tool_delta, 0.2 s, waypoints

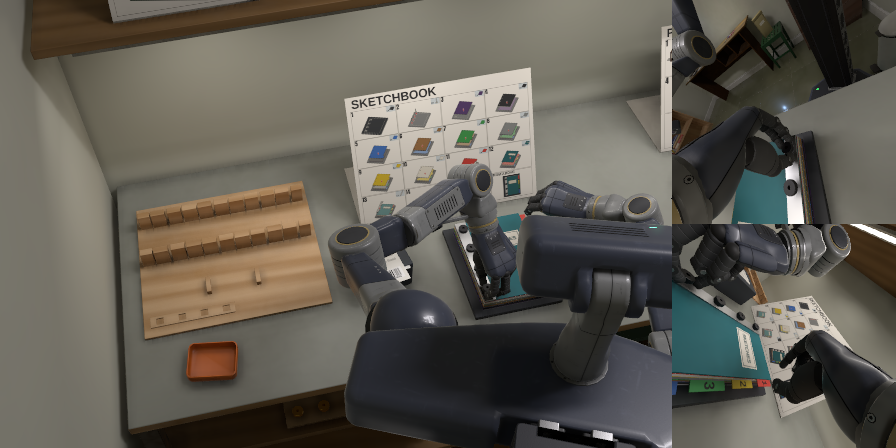R 377 1326 1096, -31 83 46, -86 -45 24, 9, tips 15 30 124, 15 64 126, 6 44 74, -10 40 66, -21 39 60. L 257 1361 941, 0 100 1, -49 0 87, 12, tips 14 -34 124, 24 -62 125, 5 -60 125, -10 -42 56, -22 -42 51. Base. Camera 1422, -3 77 63, 100 4 0

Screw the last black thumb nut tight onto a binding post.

R500500500t500500500i500500500m500500500r500500500l500500500 L501500500500500498488t500495498i500503499m500502499r500499500l501500500 B500500500
